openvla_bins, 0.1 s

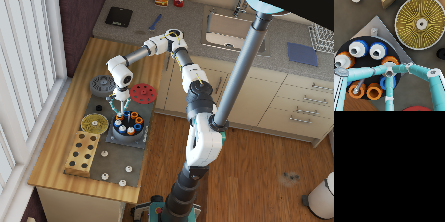R -253 9 1859, -15 62 77, -24 -78 58, 10, tips 0 -11 198, 10 6 198, -9 6 198. Base. Camera 1610, 14 -62 -77

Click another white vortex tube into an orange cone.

127 130 131 128 128 128 0 128 128 128 128 128 128 128 128 128 128 128 128
